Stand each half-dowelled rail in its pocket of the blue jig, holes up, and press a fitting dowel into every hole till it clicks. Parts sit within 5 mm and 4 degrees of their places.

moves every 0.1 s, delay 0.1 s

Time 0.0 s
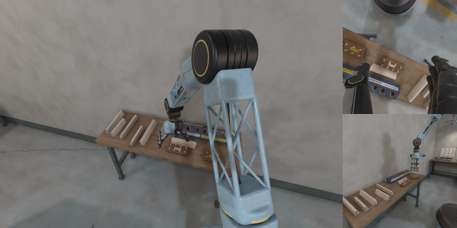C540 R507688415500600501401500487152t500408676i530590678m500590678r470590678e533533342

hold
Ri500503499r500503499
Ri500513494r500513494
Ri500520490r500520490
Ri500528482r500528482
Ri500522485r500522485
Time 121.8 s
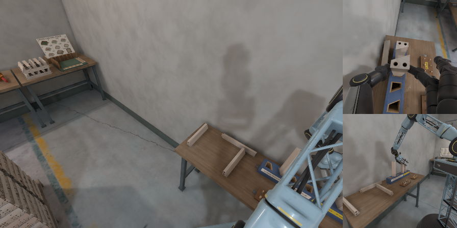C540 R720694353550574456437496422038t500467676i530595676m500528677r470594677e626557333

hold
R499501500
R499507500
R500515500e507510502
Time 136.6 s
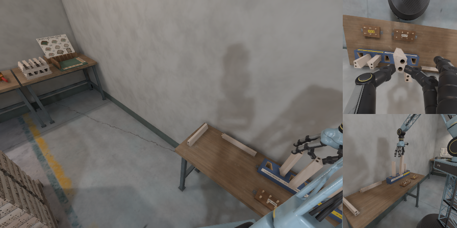C540 R679656360499600500422499563017t500479675i530595676m500519677r470595676e610525293

R524499522500494500500
R521500525500494500500m500487496
R518500524500494499500
R513500520500495499500
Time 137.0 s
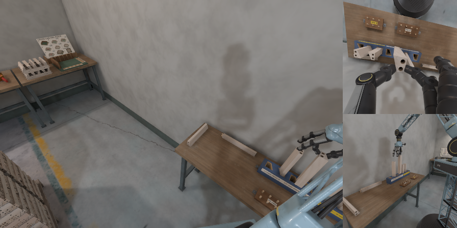C540 R690656369498600500417499556016t500479675i530595676m500519678r470595676e619533299

R509499515500497499500
R505500509500498500500
R502500505
hold
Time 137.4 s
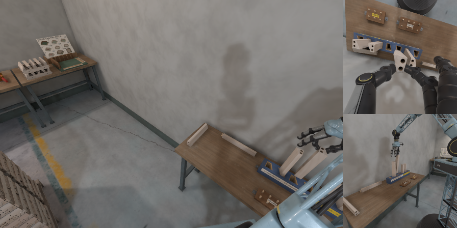C540 R693656374499600499415499552016t500479675i530595676m500519678r470595676e622535302

R501499500501500499500
hold
hold
R501500500
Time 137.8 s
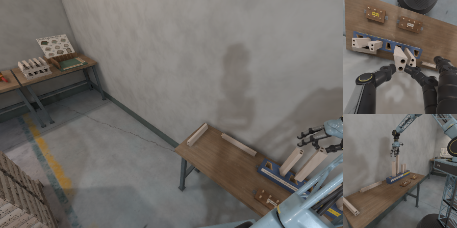C540 R694656375499600500414499552016t500479675i530595676m500519678r470595676e622535302

R502501499501500501500
R504503497502499503500
R505505496502499503500
R505508497501500502500
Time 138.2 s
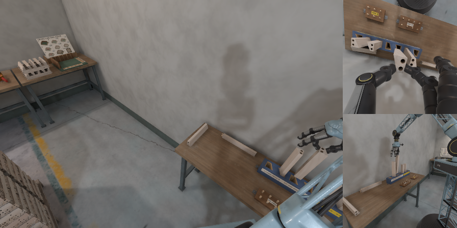C540 R695658374497600502414496551016t500479675i530595676m500519678r470595676e625537300

R502510498501500502500
R500509499
R500507499
hold
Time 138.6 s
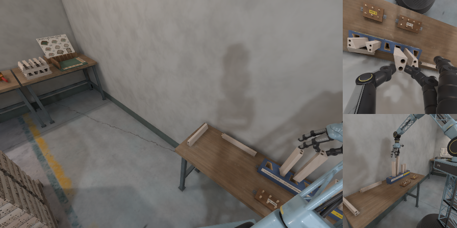C540 R696662373495600503414494551016t500479675i530595676m500519678r470595676e627539300

hold
R500501500
hold
R500500500
R499496499
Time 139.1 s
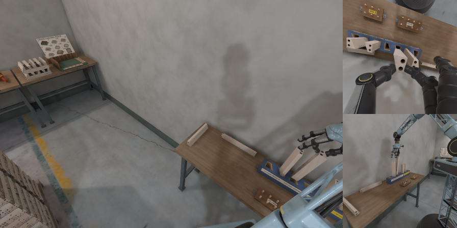C540 R696662373495600503414494551016t500480675i530595676m500519678r470595676e627539300

R498492497
R496492495
R495496493
R495503494
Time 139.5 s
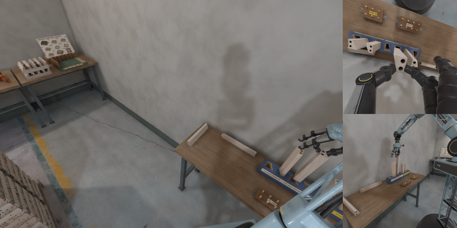C540 R695660372495600503414494551016t500479675i530595676m500519678r470595676e626537299

R497508495m500486494
R498513497
R500516500
R504513507
